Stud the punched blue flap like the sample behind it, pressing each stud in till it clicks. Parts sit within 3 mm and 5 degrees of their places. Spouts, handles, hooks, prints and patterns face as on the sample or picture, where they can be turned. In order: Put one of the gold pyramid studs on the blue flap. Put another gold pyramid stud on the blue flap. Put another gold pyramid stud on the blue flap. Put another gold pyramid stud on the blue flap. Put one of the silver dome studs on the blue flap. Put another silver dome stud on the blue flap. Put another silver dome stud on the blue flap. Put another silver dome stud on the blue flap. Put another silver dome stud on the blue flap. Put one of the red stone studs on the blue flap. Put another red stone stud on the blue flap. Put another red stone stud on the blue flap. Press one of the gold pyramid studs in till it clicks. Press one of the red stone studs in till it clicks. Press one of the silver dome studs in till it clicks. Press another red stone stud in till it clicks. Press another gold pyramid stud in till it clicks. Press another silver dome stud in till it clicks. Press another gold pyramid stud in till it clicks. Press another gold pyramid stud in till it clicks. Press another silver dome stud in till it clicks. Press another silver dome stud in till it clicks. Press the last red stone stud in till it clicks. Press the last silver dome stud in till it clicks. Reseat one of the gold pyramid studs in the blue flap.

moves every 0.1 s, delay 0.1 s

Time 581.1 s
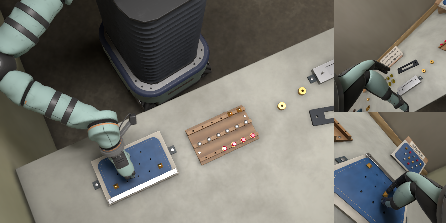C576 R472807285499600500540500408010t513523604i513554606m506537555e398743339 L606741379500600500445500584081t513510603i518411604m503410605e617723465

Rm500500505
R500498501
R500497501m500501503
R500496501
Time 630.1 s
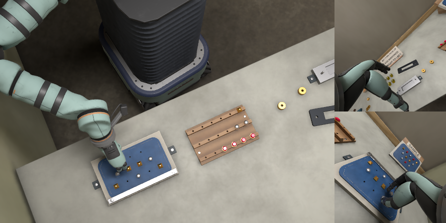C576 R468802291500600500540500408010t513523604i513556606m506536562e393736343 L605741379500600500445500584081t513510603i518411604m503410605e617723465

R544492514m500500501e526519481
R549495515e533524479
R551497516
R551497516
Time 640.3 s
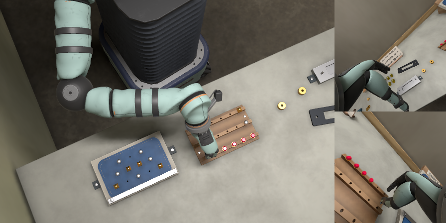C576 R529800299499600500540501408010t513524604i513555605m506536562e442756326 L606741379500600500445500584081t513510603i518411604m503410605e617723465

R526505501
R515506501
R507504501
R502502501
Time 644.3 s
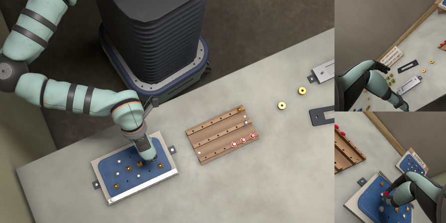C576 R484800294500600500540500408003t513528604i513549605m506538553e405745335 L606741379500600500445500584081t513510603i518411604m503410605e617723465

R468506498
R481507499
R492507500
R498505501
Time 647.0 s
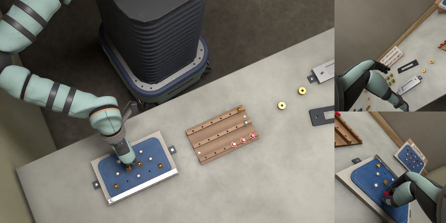C576 R472807293500600500540500408004t513528604i513550605m506538553e396742340 L606741379500600500445500584081t513510603i518411604m503410605e617723465

Rt500498500i500502500
Rt500498500i500502500
Rt500496500i500503500
Rt500498500i500503500m500500502
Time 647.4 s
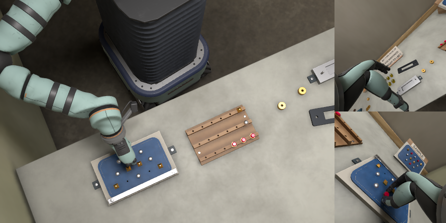C576 R472807293500600500540500408007t513525604i513552605m506538553e396742340 L606741379500600500445500584081t513510603i518411604m503410605e617723465

hold
Rm500499506
Rm500499506
hold
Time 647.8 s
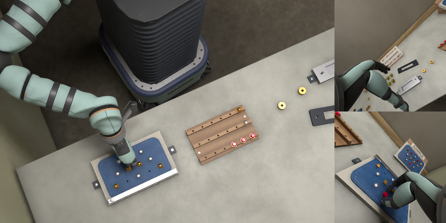C576 R472807293500600500540500408010t513523604i513555605m506537556e396742340 L606741379500600500445500584081t513510603i518411604m503410605e617723465

Rm500499503
R500497501m499500502
R500495501
R500491501m500501501
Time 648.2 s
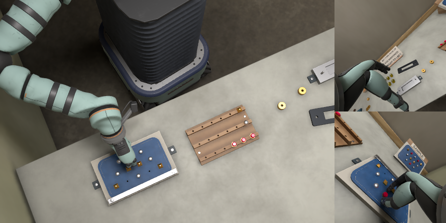C576 R472806293500600500540500408010t513523604i513555605m506536561e396742340 L606741379500600500445500584081t513510603i518411604m503410605e617723465

R503487502
R513486503
R526487504
R538490506
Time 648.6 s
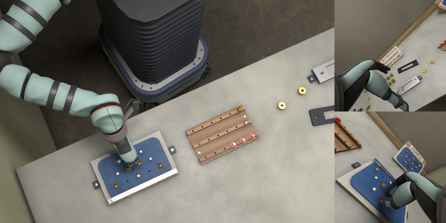C576 R475802294500600500540500408010t513523604i513555605m506537562e397741339 L605741379500600500445500584081t513510603i518411604m503410605e617723465

R545493507
R548496507
R549497508
R549497509e546514485
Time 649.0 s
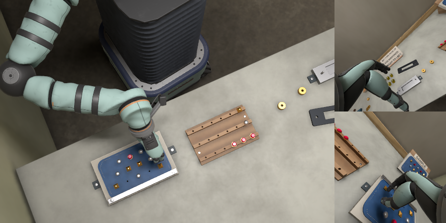C576 R494800296499600500540500408010t513523604i513555605m506537562e411749332 L606741379500600500445500584081t513510603i518411604m503410605e617723465

R549498508
R549498508
R548498508
R548499508
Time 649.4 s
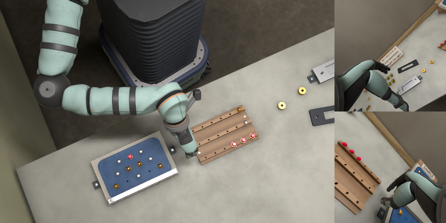C576 R516799300499600500540500408010t513523604i513555605m506537562e432755327 L606741379500600500445500584081t513510603i518411604m503410605e617723465

R548499508
R548500508
R547501507
R540503506
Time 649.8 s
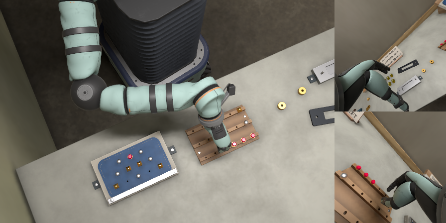C576 R538800303499600500540501408010t513523604i513555605m506537562e453758327 L606741379500600500445500584081t513510603i518411604m503410605e617723465

R531505505
R520505503
R510505502
R503503501
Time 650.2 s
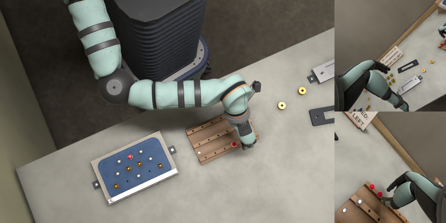C576 R553802306499600500540501408010t513523604i513555605m506537562e468759331 L606742379500600500445500584081t513510603i518411604m503410605e617723465

R500501500
R499500500
hold
hold
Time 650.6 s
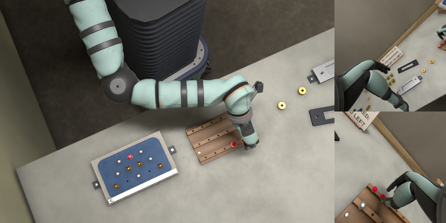C576 R554804306500600500540500408010t513523604i513555605m506537562e469759332 L606741379500600500445500584081t513510603i518411604m503410605e617723465

hold
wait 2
R497498500
hold
hold
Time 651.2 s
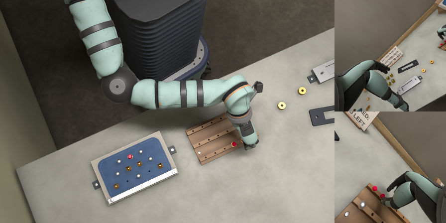C576 R554804306500600500540500408010t513523604i513555605m506537562e469760332 L606742379500600500445500584081t513510603i518411604m503410605e617723465

hold
R498503500
R498507500
R499507501
R499506501t500503500i500497500
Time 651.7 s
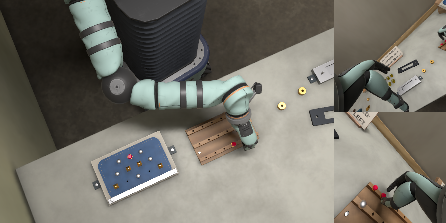C576 R553805305500600500540500408010t513523604i513555605m506537562e469760332 L606742379500600500445500584081t513510603i518411604m503410605e617723465

R498504501t500505500i500495500
R498501501t500505500i500495500
Rt500505500i500494500
Rt500501500i500498500
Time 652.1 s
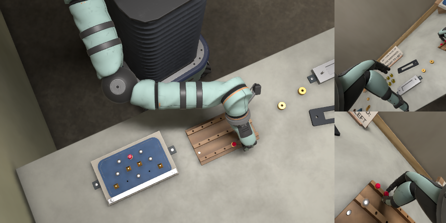C576 R553808306500600500540500408005t513527605i513552606m506537562e469762333 L606742379500600500445500584081t513510603i518411604m503410605e617723465

R499499500t500504498i501495498
R499498500t501508497i502491496m500500497
R499493501t501511496i502489496
R497487500i501490497e499492496
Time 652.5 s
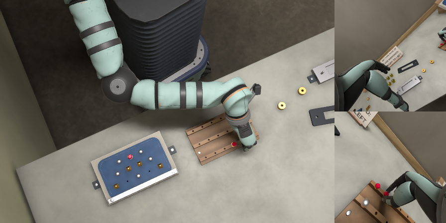C576 R553808306500600500540500408003t513527604i513550605m506537562e469762333 L606742379500600500445500584081t513510603i518411604m503410605e617723465

R488483497m500500497
R477481494
R464485490i502490496m500500497
R453491486
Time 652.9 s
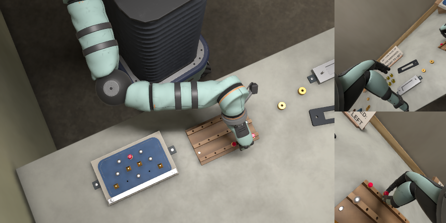C576 R549802304500600500540500408002t513529604i513550605m506537558e464758330 L606742379500600500445500584081t513510603i518411604m503410605e617723465

R449495484m500500497
R449497484
R449498485
R449498485m500501498
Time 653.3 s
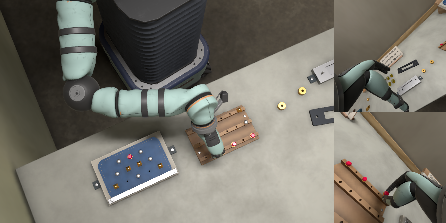C576 R528799297500600500540500408002t513528604i514549605m506537555e443757326 L606741379500600500445500584081t513510603i518411604m503410605e617723465

R449499485
R450499485e458487506
R450500485
R452502485
